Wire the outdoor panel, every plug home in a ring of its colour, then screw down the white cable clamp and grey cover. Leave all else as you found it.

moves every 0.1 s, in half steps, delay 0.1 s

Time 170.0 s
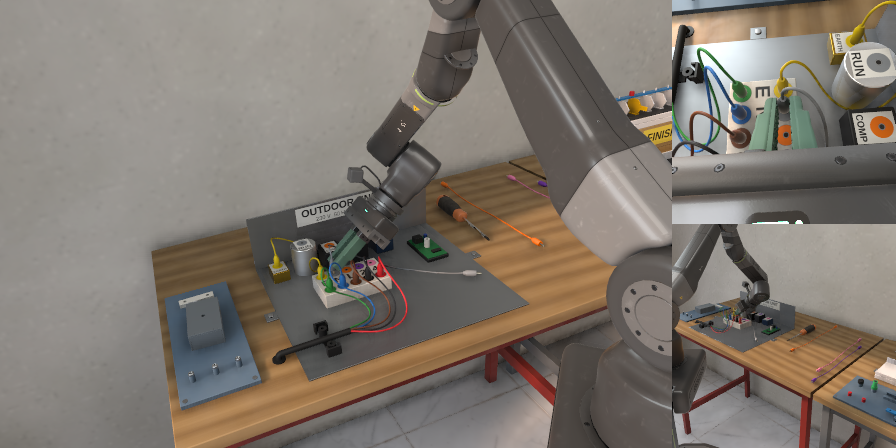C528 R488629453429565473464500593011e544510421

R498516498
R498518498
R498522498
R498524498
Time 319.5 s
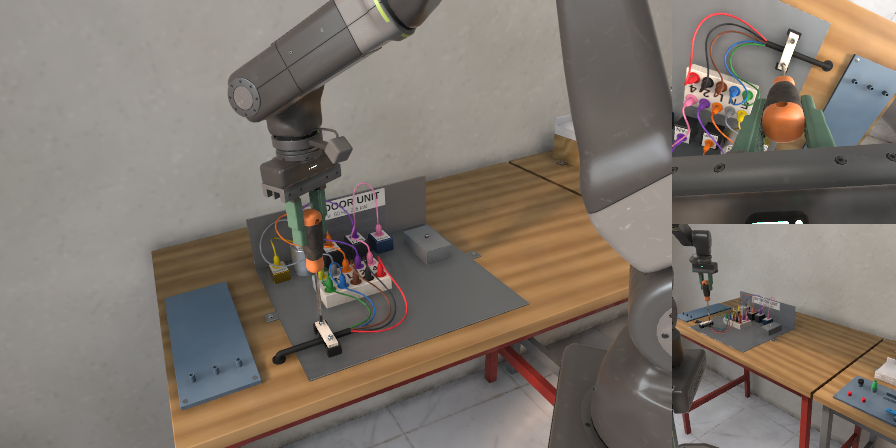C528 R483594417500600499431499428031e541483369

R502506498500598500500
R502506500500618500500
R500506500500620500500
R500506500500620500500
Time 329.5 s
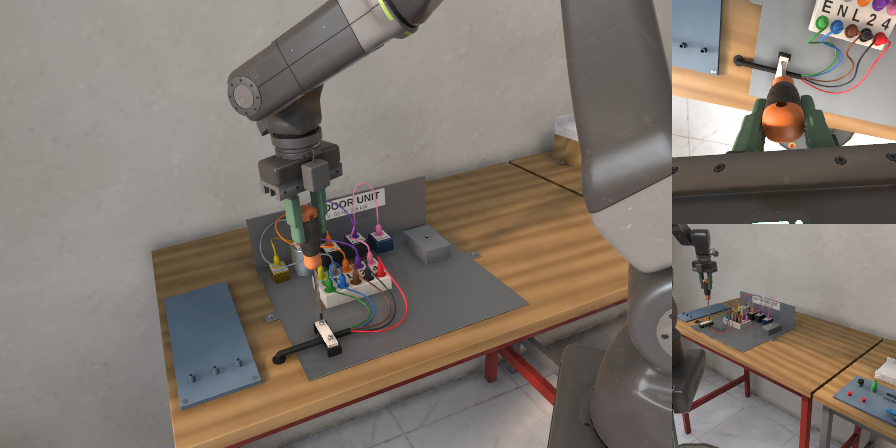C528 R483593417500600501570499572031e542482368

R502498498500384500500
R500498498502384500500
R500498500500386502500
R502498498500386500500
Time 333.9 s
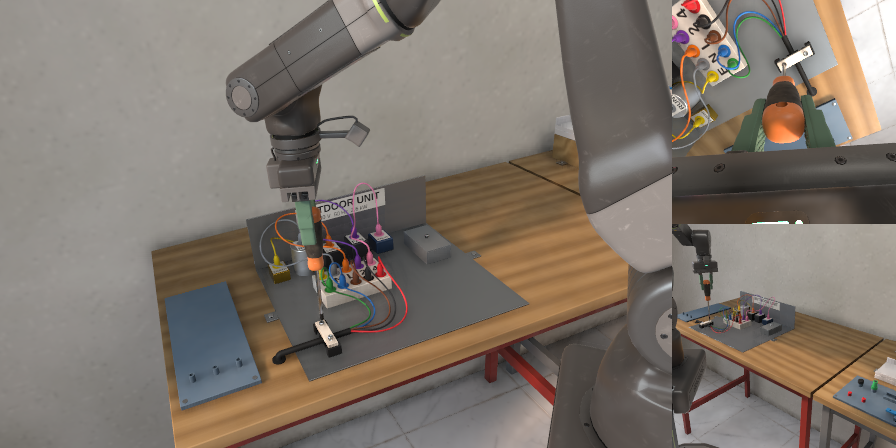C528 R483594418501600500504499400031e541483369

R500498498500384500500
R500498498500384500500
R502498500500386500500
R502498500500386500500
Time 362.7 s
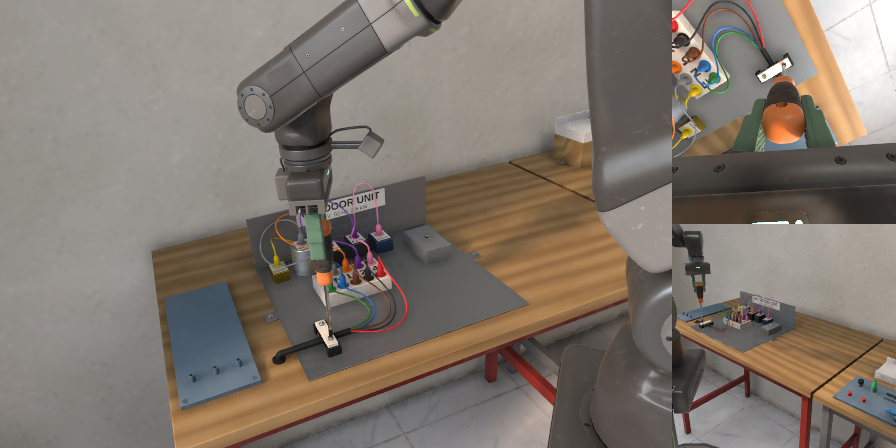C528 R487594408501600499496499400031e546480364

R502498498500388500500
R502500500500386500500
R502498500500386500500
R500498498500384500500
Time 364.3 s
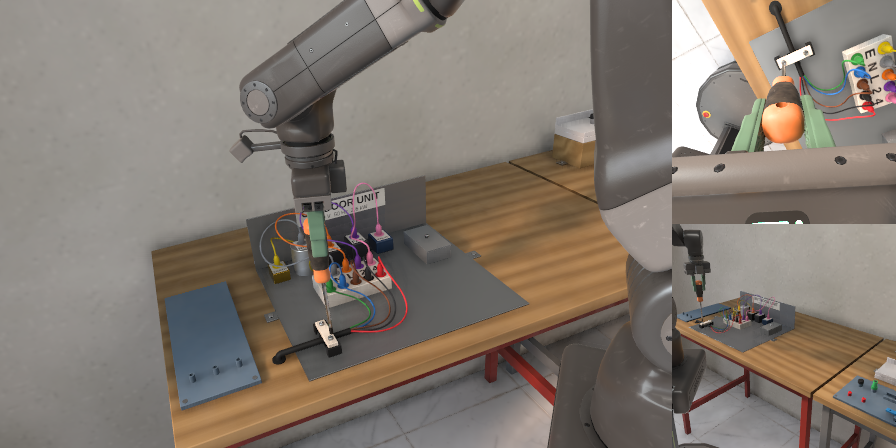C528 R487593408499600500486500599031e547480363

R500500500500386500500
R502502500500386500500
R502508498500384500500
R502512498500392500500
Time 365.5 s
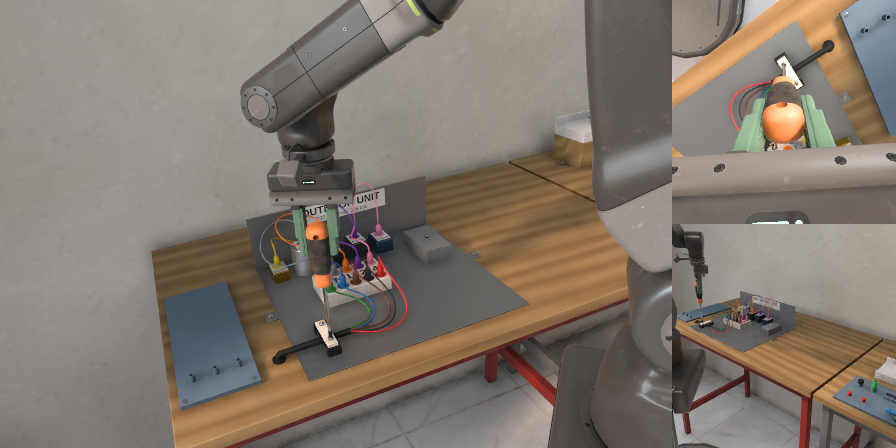C528 R487595408499600499402499520031e546480364

R502502500500620500500
R502502500500622500500
R502502500500620498500
R502502500500620498500
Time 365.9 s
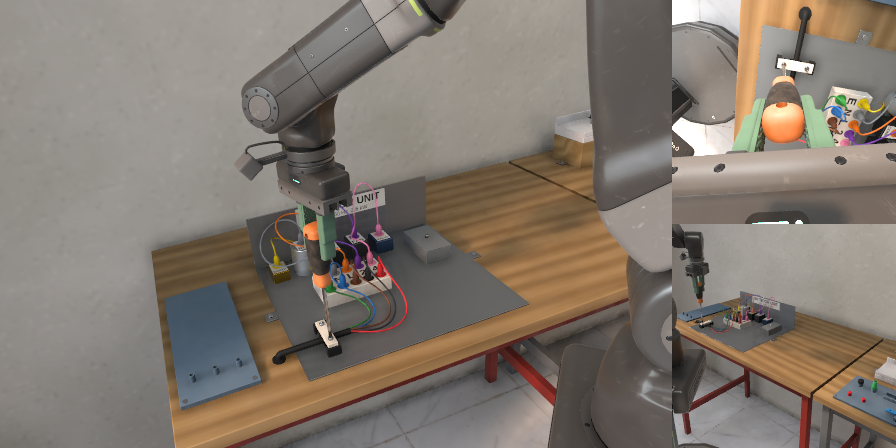C528 R487595408499600499441500581031e546480364

R502502498500620500500
R502502498500620500500
R502502500500620500500
R502502500500620498500
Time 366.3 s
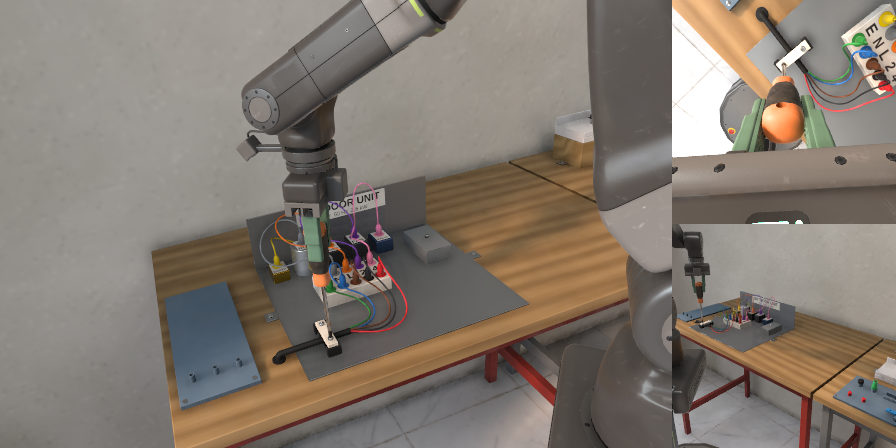C528 R487595408499600500534500594031e546480364

R502502498500620500500
R502502498500620500500
R502502498500620500500
R502502498500620500500
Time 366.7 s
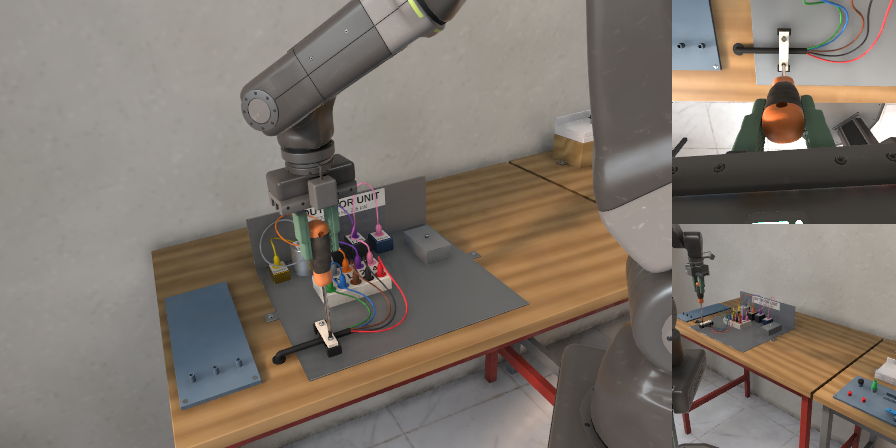C528 R487595408500600501594500535031e546480364

R502502498500620500500
R502502500500620500500
R502502500500620500500
R502502498500620500500
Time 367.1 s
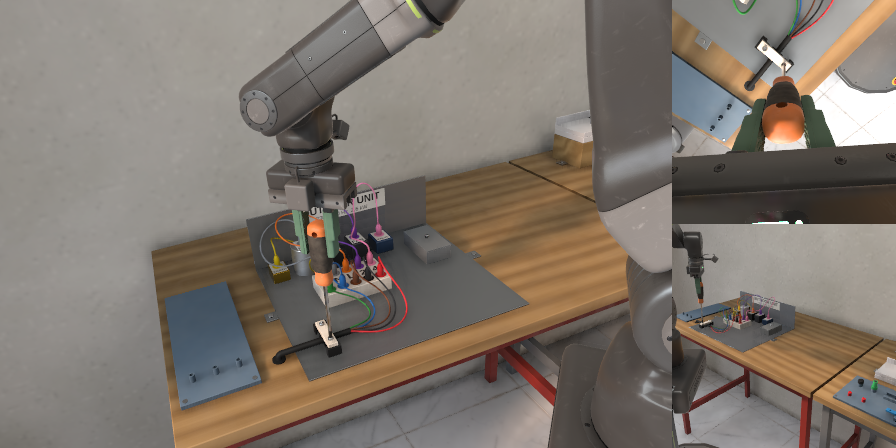C528 R487595408500600500587500450031e546480364

R502502498500622500500
R502502498500622500500
R502502500500612500500
R500502500500572500500
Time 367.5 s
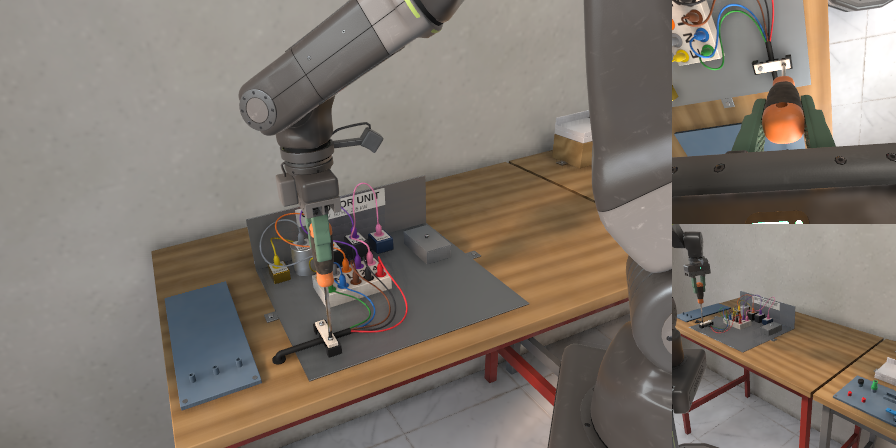C528 R487595408500600500517500401031e546480364

hold
hold
hold
R502494498500490500500
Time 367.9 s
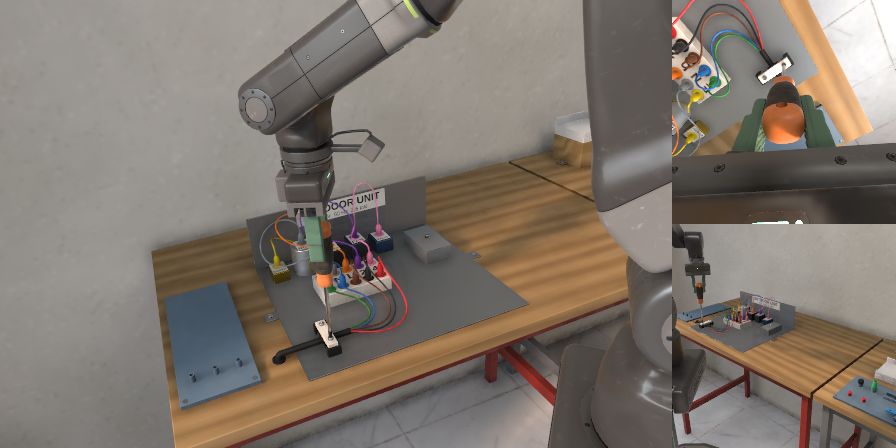C528 R487595408501600499486499401031e546480364

R502486498500472500500
R502486500502438500500
R500492500502404500500
R500498498500388500500
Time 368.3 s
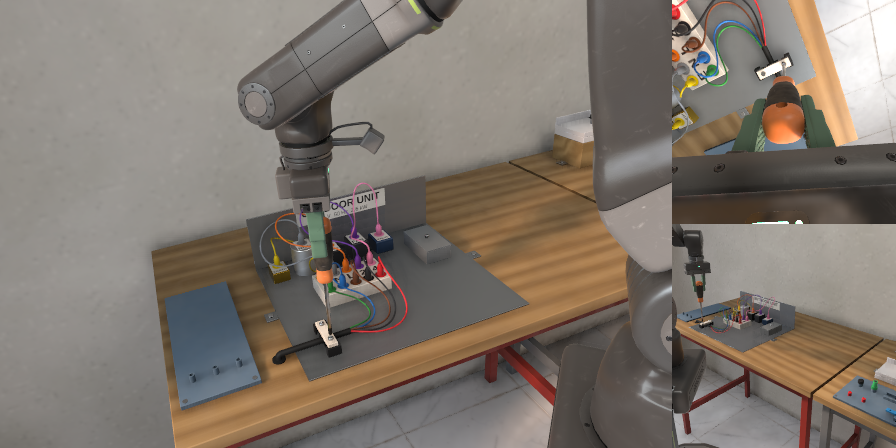C528 R487594408501600500510500401031e547480363

R502498498500386500500
R502500498500386500500
R502498500500384498500
R500498500500384498500
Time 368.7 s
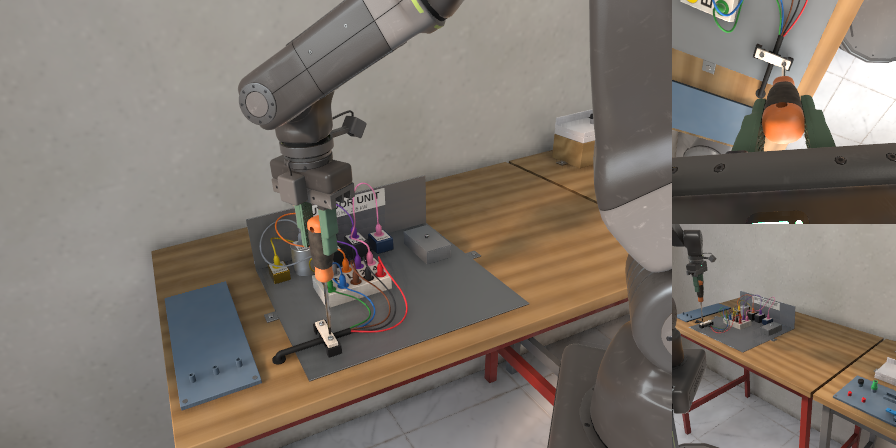C528 R487593408500600501581500441031e547480363

R500498500500386500500
R502500498500386500500
R502498498500384500500
R502498498500384500500
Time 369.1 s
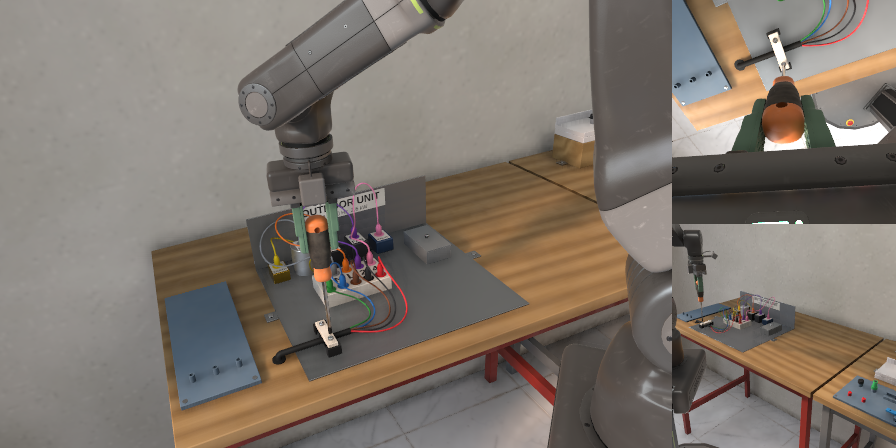C528 R487594408500600501598500522031e547480363

R502498500500386500500
R502500500500386500500
R500498498500384500500
R500498498500384500500
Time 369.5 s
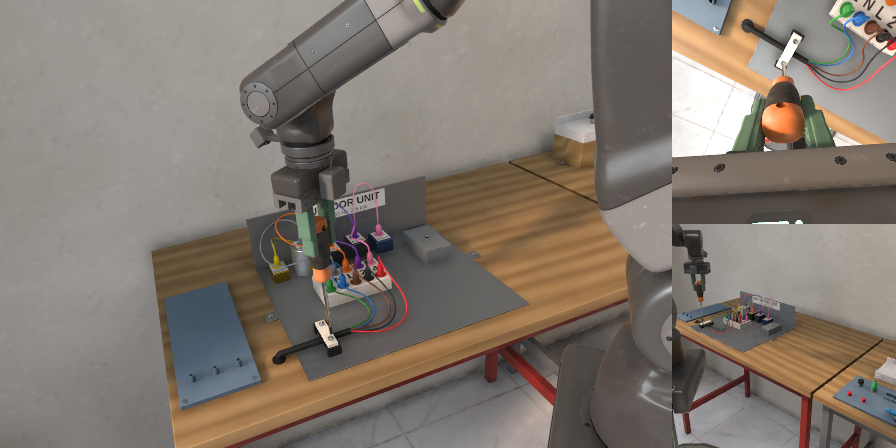C528 R487593408499600501548500588031e547480363

R500498498500384500500
R502500500500384500500
R502498500500386500500
R502498498500386500500
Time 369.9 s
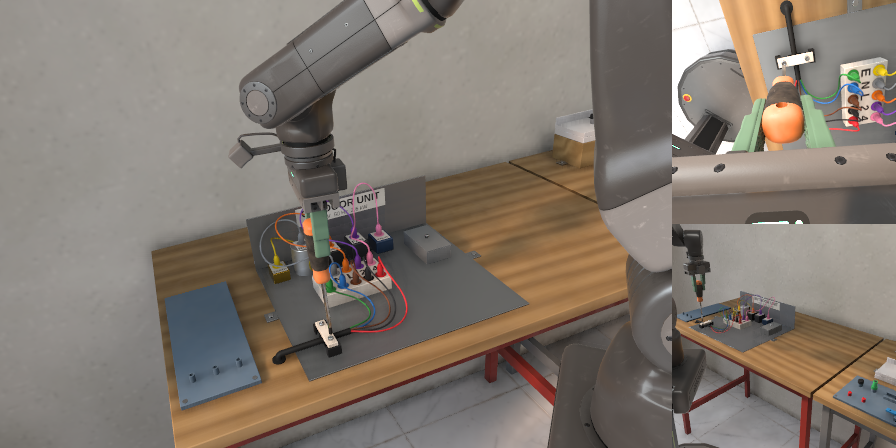C528 R487594408499600500465500594031e547480363

R502500498502384500500
R502508498502384500500
R502514500500392500500
R500510500500432500500
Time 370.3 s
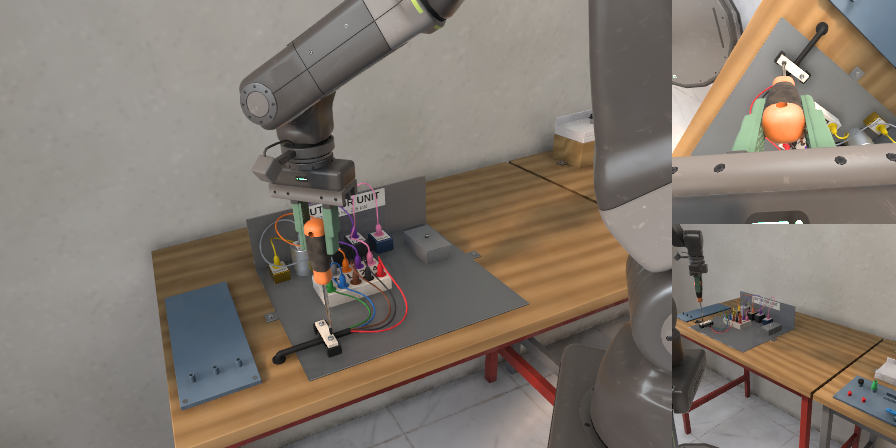C528 R487594408500600500406500535031e547480364

hold
hold
R502508500500500502500
hold
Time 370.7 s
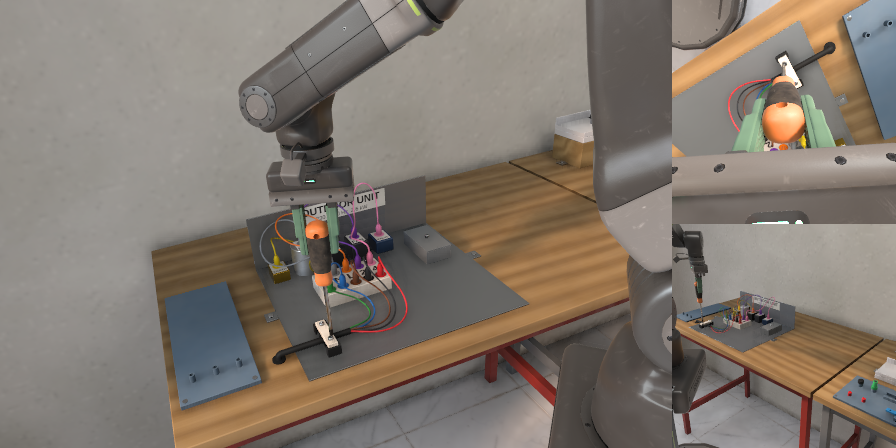C528 R487595408500600499400500506031e546480364

hold
R500508498500550500500
R500508498500598500500
R500508498500618500500
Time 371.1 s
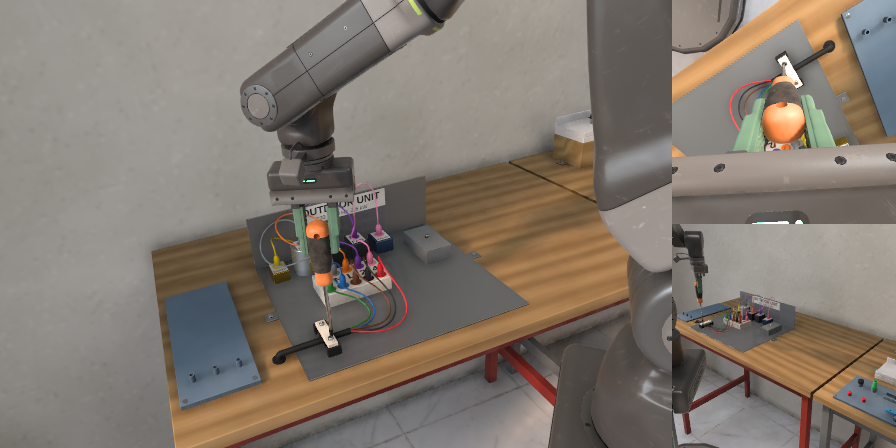C528 R487595408500600499402500518031e546480364

R500508500500620500500
R500508500500620502500
R502508498500620502500
R500508498500622502500
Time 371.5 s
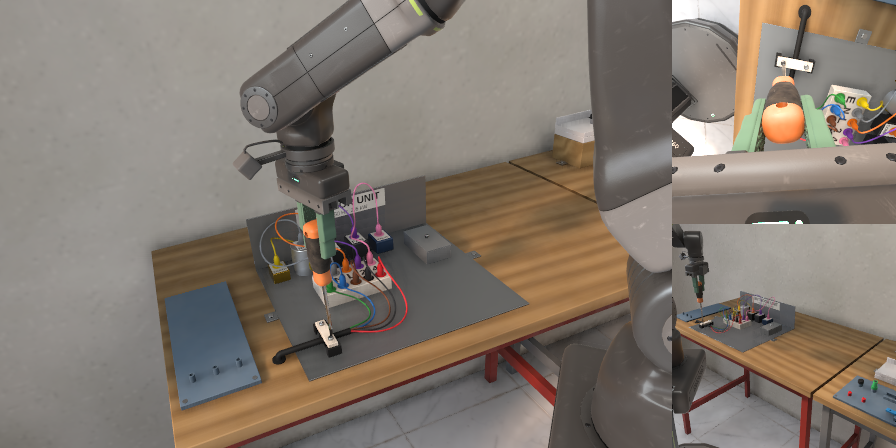C528 R487595408499600500449500586031e546480364

R500508500500622502500
R500508500500620502500
R500508500500620502500
R500508500500620502500
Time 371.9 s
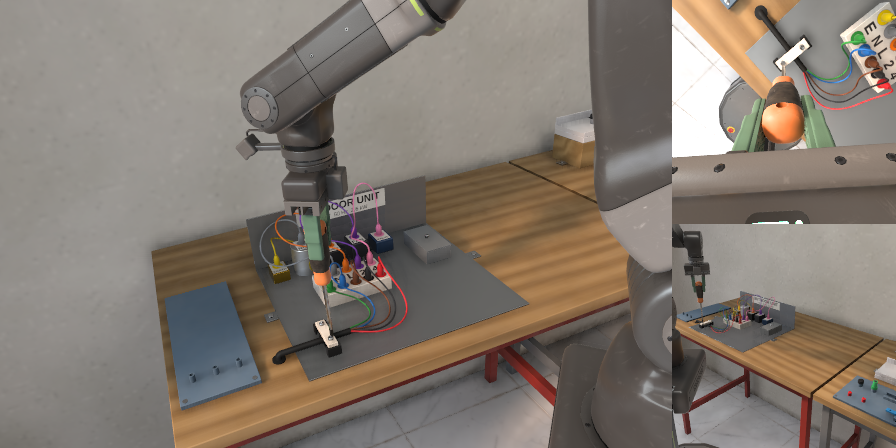C528 R487595408500600501534499594031e546480364

R500508498500620502500
R500508498500622502500
R500508498500622502500
R500508500500620502500
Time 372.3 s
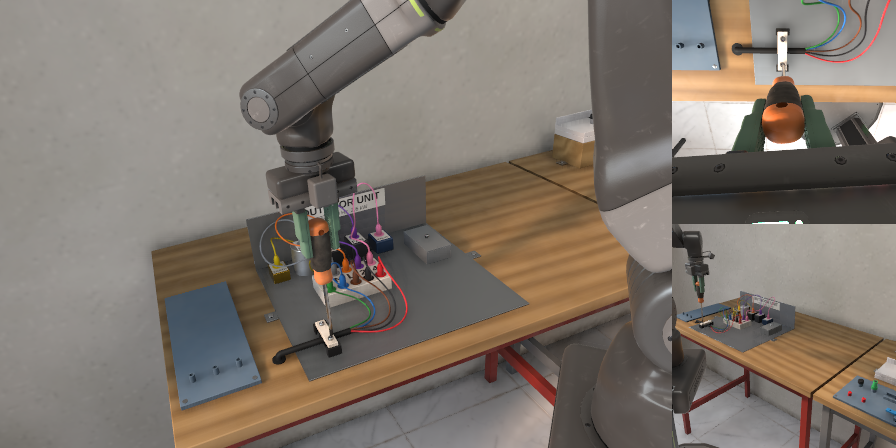C528 R487595408500600501594499534031e546480363

R500508500500620502500
R500508500500620502500
R500508500502620500500
R500508500502620500500
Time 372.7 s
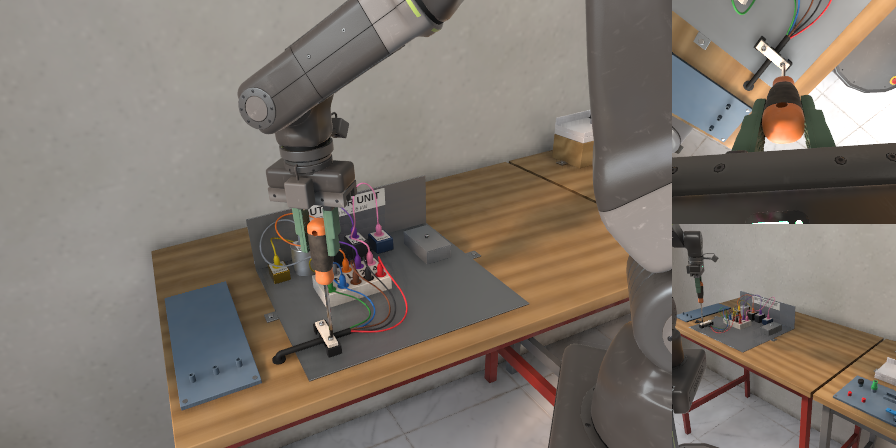C528 R487595408501600500587499450031e546480364

R500508500502622500500
R502508500502622500500
R502508500502612500500
R502508500502572500500
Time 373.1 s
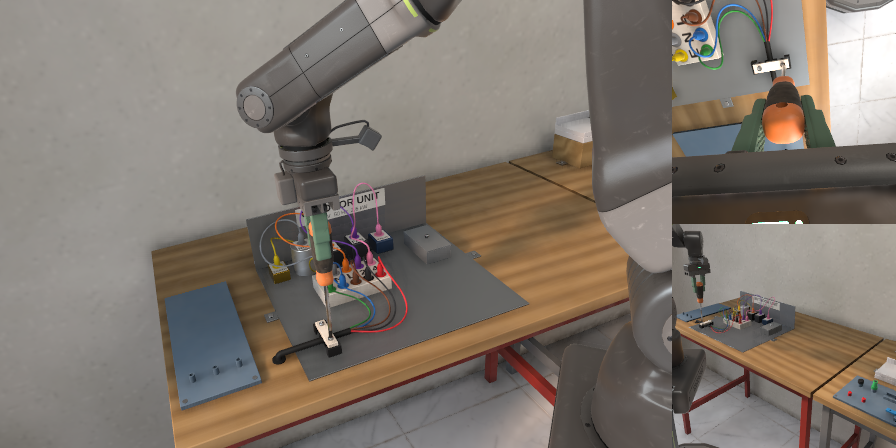C528 R487595407501600499518499402031e546480364

hold
R502508502502508500500
hold
hold
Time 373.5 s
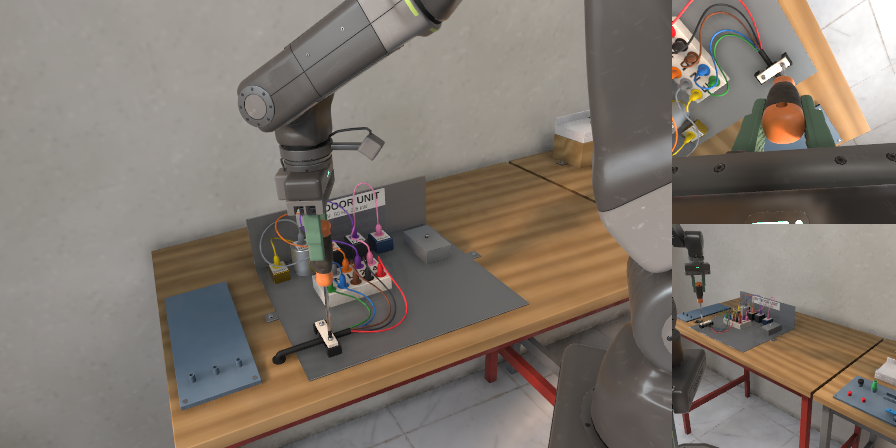C528 R487595407501600499487499401031e546480364

R502500500504490499500
R500492500504472499500
R500488498502436500500
R500492498500404500500
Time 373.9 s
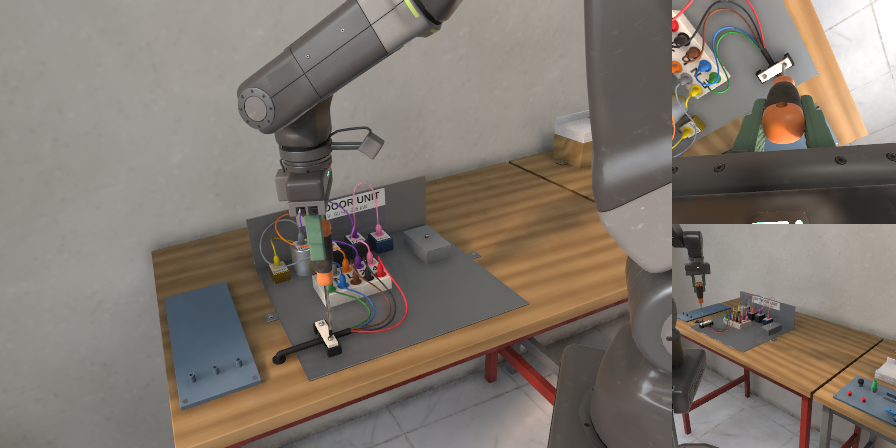C528 R487594408501600500496500400031e546480364

R502498498498390500500
R502500498498386500500
R502498500500384500500
R502498500500384500500
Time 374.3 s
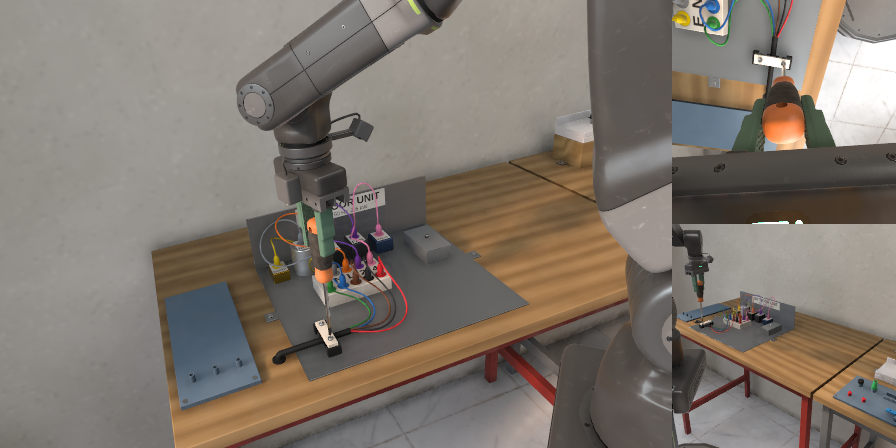C528 R487594408501600500566499425031e546480363

R502498498500386500500
R500498498500386500500
R500498498500384500500
R502500500500384500500
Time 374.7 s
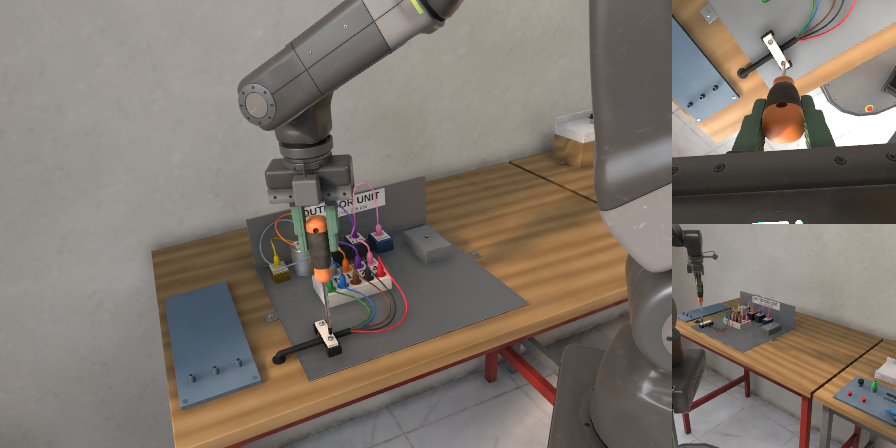C528 R487593408500600501600500501031e547480363

R502500500500386500500
R502498500500386500500
R500498498500384500500
R502498498500384500500
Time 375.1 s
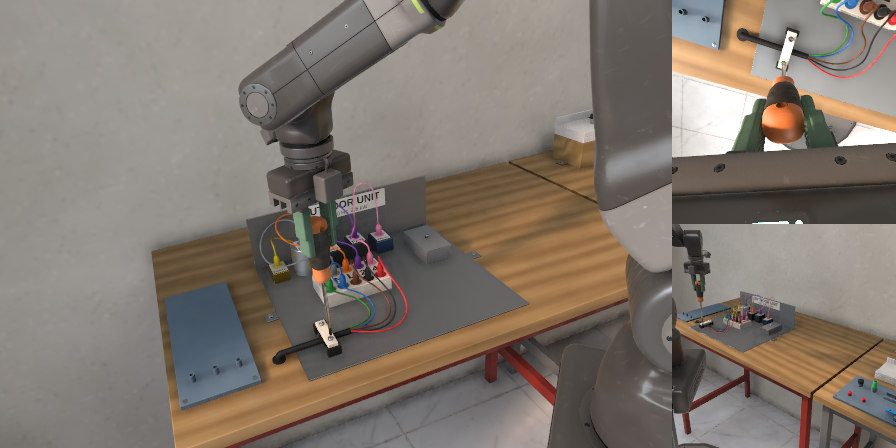C528 R487594408500600501565500576031e547480363

R502498500500384500500
R502498500500386500500
R500500498500386500500
R500500498500384500500
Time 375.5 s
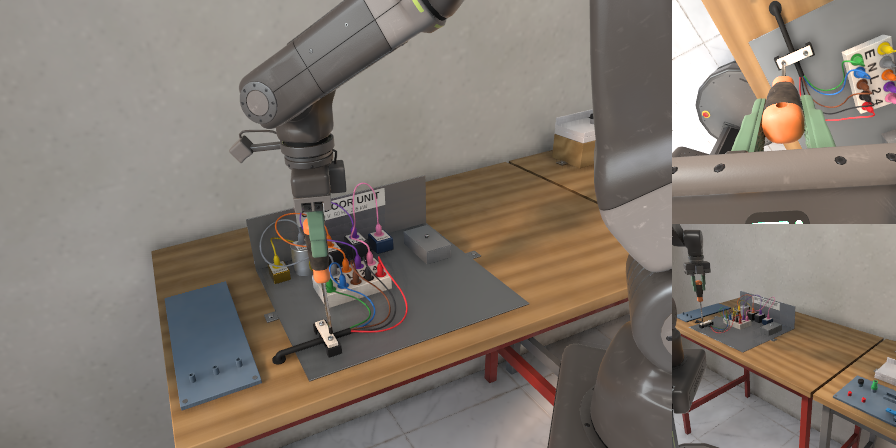C528 R487593408499600500496500600031e547480363

R502498500500384500500
R502498500500386500500
R502498498500386502500
R500500498500392502500
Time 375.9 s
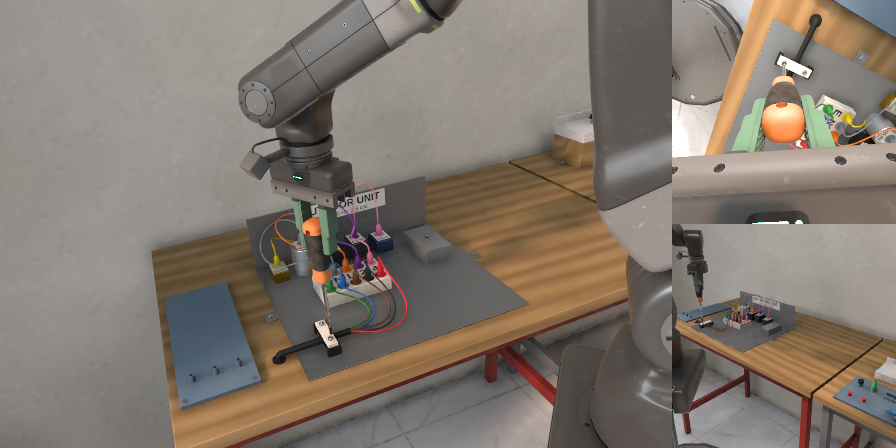C528 R487594408500600499416500555031e547480364

R502508500502432500500
R502514500502474500500
R502510498
R502504498500500500500
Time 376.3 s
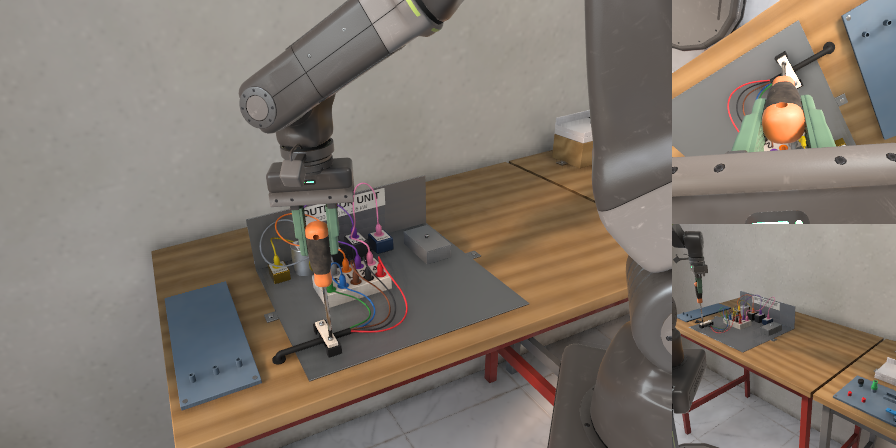C528 R487595408500600499400500506031e546480364

hold
hold
R500504500500550500500
R502504500500598500500
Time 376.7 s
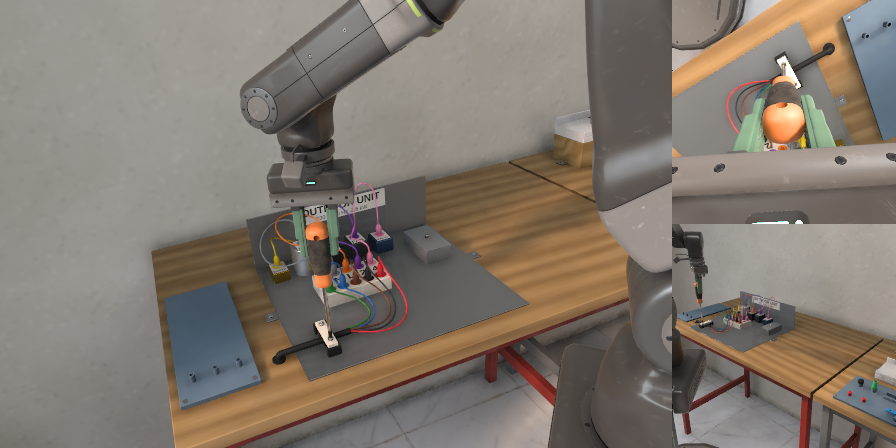C528 R487595408499600499400499509031e546480364

R502504500500618500500
R502504498500620500500
R500504498500620500500
R502504498500620500500
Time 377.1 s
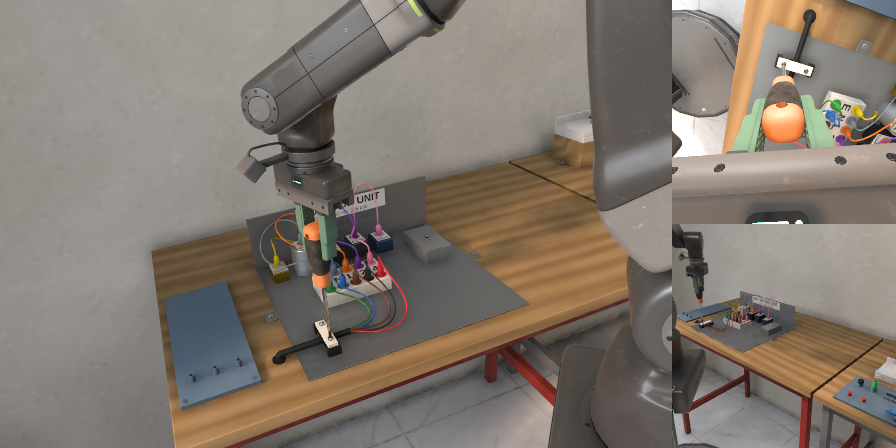C528 R487595408499600500441499581031e546480364

R502502500500620500500
R502502500500620500500
R502502500500620500500
R502502498500618500500
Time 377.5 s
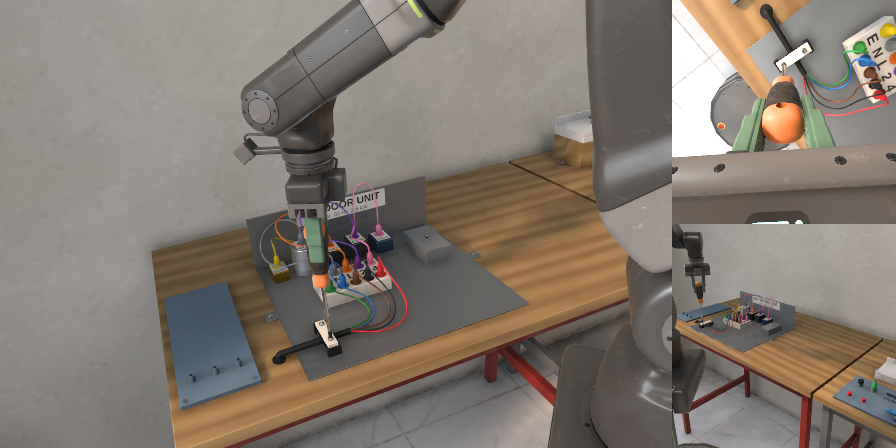C528 R487596408499600500524500597031e546480364

R502502498500618500500
R502502498500620500500
R502502498500620500500
R502502498500620500500
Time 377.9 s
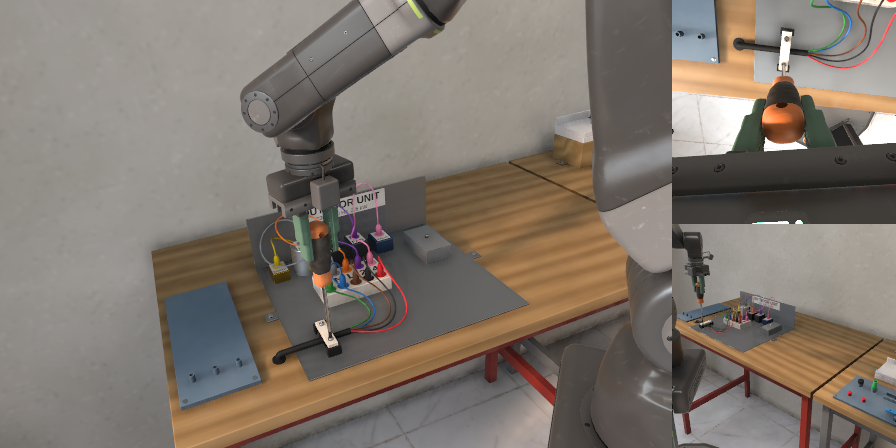C528 R487596408500600501590500544031e546480364

R500502498500620500500
R500502500500620500500
R502502500500618500500
R502502498500618500500
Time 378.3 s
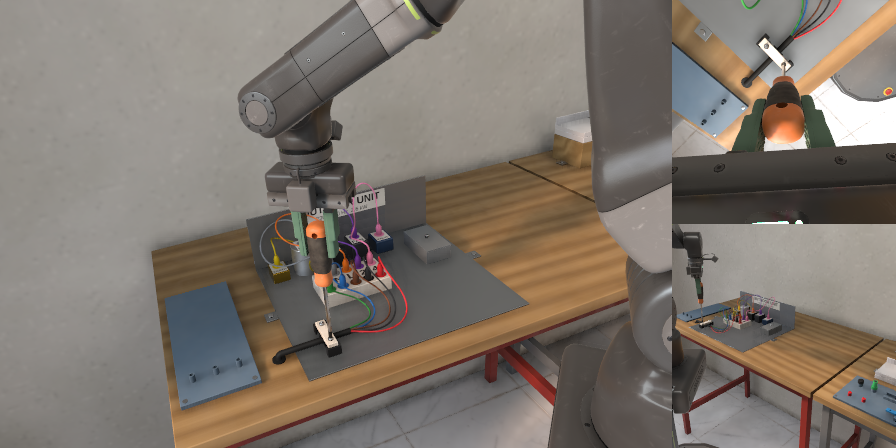C528 R487596408501600501591500459031e545480364

R502502498500620500500
R502502498500620500500
R502502500500620500500
R500502500500612500500
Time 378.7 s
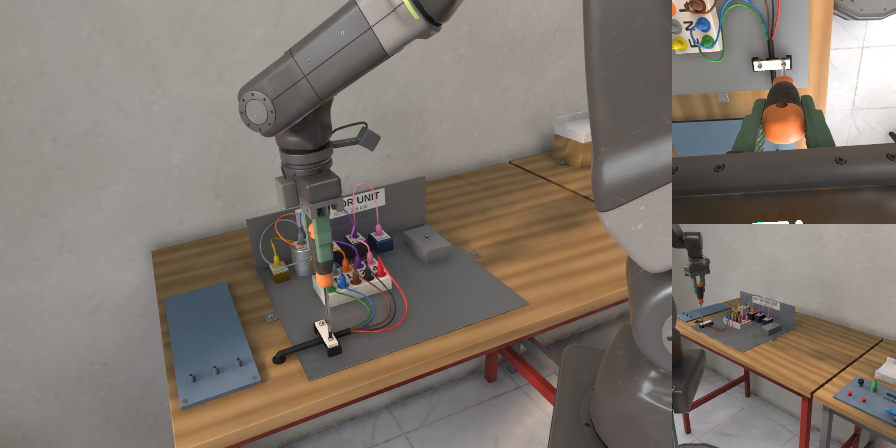C528 R487596408501600500528500404031e545480364

R500502498500572500500
hold
R502502498
hold
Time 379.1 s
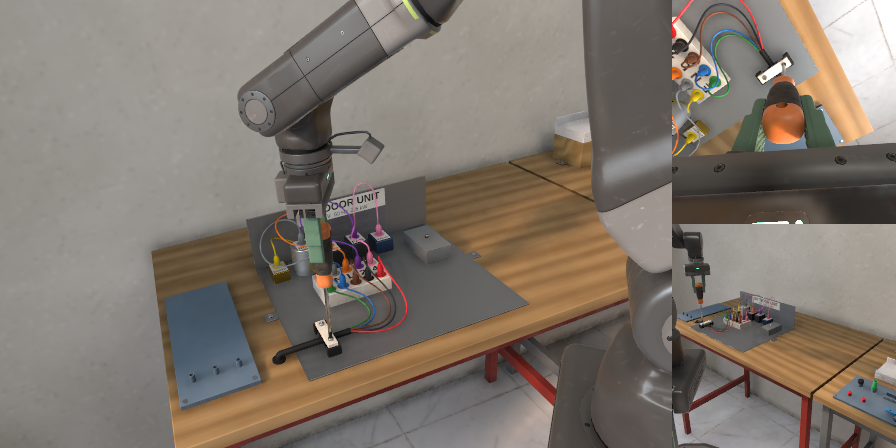C528 R487596408501600500486500401031e545480364

hold
R500494500500490500500
R500486500500472500500
R500486498500436500500
R502492498500404500500
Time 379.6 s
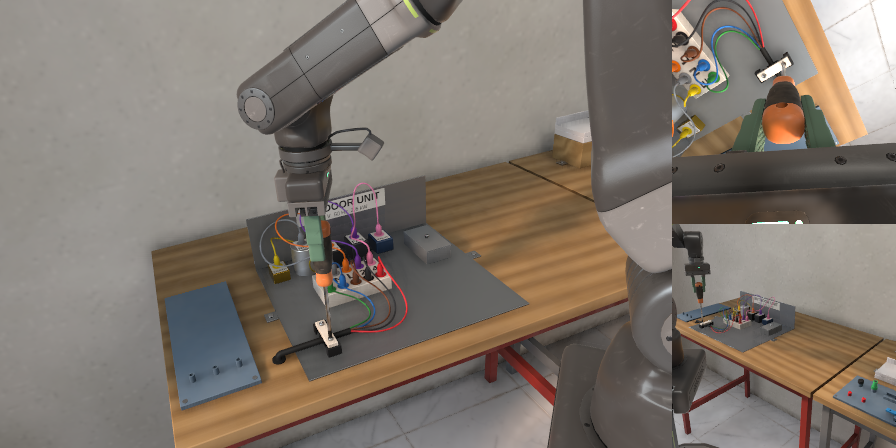C528 R487595408501600500496500400031e546480364

R502498498500390500500
R502498498500386500500
R502498498500384500500
R502498500500384500500
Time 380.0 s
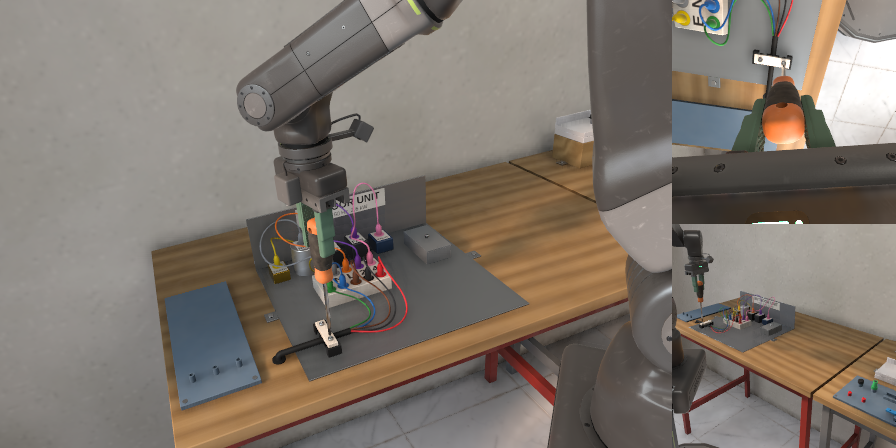C528 R487594408501600500566500425031e546480363

R502498500500386500500
R500498500500386500500
R500498498500384500500
R502500498500384500500
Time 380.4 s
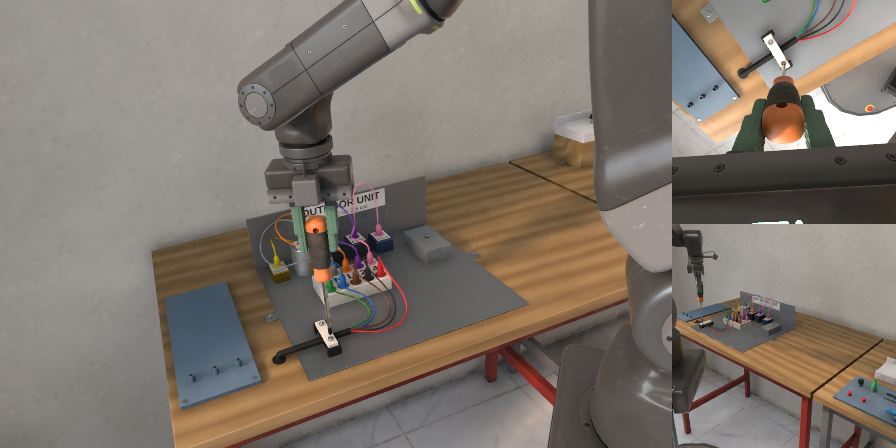C528 R487594408500600501600500500031e547480363

R502500498500384500500
R502498500500386500500
R500498500500386500500
R502498500500384500500
